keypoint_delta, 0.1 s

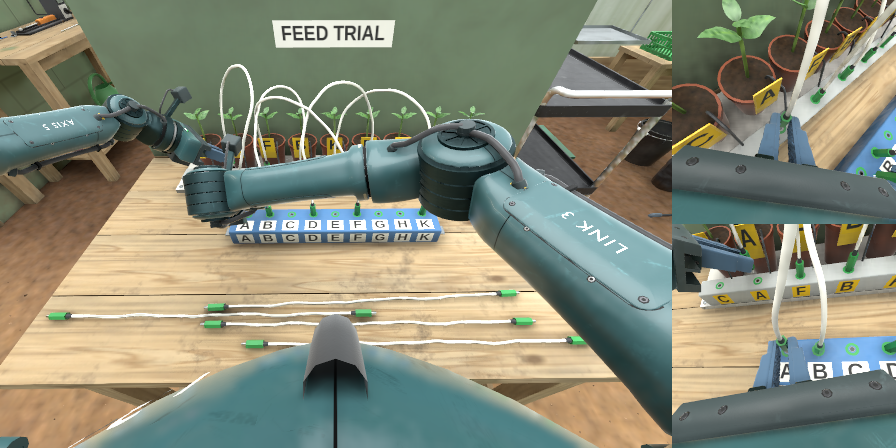R -190 390 415, -14 71 69, 98 1 18, 11. L -260 382 558, 54 70 46, 65 0 -76, 12. Base. Head 0 48. Camera 481, 0 74 67, 100 0 0

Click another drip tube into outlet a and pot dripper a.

R501500501511500502489500498 L500500500492500509507500492 B500500500 E500499
